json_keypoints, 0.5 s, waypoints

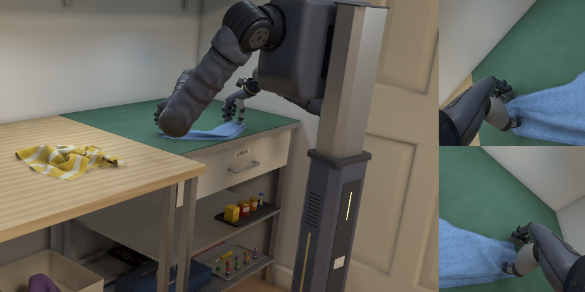R 550 -217 826, 0 0 -100, 99 11 0, 50, tips 15 14 125, 21 79 126, 4 79 125, -13 80 122, -28 82 109. L 539 83 828, 0 0 -100, -100 3 0, 50, tips 15 -14 125, 21 -80 125, 4 -79 125, -13 -80 121, -27 -82 109. Base. Camera -977 1244 1336, 71 -65 -28, -65 -75 9
{"right": {"points": [549.8, -217.7, 946.2, 514.7, -221.4, 826.2, 584.7, -213.5, 826.2], "thumb": [15.0, 13.8, 124.8], "index": [21.0, 79.2, 125.6], "middle": [4.1, 79.3, 125.2], "ring": [-12.7, 80.2, 121.7], "little": [-27.9, 81.5, 109.5]}, "left": {"points": [538.7, 82.5, 947.6, 504.1, 83.9, 827.5, 574.2, 81.8, 827.7], "thumb": [15.1, -14.3, 124.6], "index": [20.8, -79.8, 125.1], "middle": [4.4, -79.1, 125.0], "ring": [-12.8, -79.8, 121.3], "little": [-27.3, -81.9, 109.3]}, "base": [0.0, 0.0, 0.000]}

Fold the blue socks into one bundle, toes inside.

{"right": {"points": [547.1, -219.4, 986.7, 514.8, -231.7, 866.6, 579.9, -206.4, 866.8], "thumb": [14.8, 13.9, 124.8], "middle": [4.1, 79.4, 125.2], "ring": [-12.6, 80.3, 121.7]}, "left": {"points": [537.3, 85.9, 987.6, 504.5, 96.2, 867.4, 571.5, 75.7, 867.8], "thumb": [15.0, -13.6, 124.7], "index": [20.7, -79.9, 125.1], "middle": [4.4, -79.2, 125.0], "little": [-27.2, -82.1, 109.3]}, "base": [0.1, 0.0, 0.000]}
